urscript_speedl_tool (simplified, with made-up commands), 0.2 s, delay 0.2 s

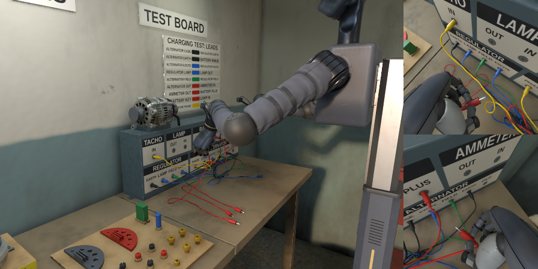R 210 318 1369, -37 82 -43, -2 45 89, 0, tips 19 36 105, 18 57 107, 7 45 62, -10 43 56, -22 42 51. L 18 321 1104, 26 83 50, 83 -45 32, 0, tips 19 -36 105, 19 -57 107, 7 -45 63, -10 -42 56, -22 -41 51. Base. Camera 496, 0 21 98, 100 0 0

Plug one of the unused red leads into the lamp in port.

right: speedl(in_tool([0.099, 0.138, -0.023, -0.15, 0.57, 0.88]), a=5)
right: rq_move(255)
right: set_thumb([0.008, 0.024, -0.022])
right: set_index([0.008, -0.020, -0.023])
right: set_middle([0.000, 0.000, 0.000])
right: set_ring([0.000, 0.000, 0.000])
right: set_little([0.000, 0.000, 0.000])
left: speedl(in_tool([0.142, 0.004, 0.088, 0.09, 0.51, -0.81]), a=5)
left: rq_move(255)
left: set_thumb([0.000, 0.000, 0.000])
left: set_index([0.000, 0.000, 0.000])
left: set_middle([0.000, 0.000, 0.000])
left: set_ring([0.000, 0.000, 0.000])
left: set_little([0.000, 0.000, 0.000])
set_base([0.000, 0.000, 0.00])
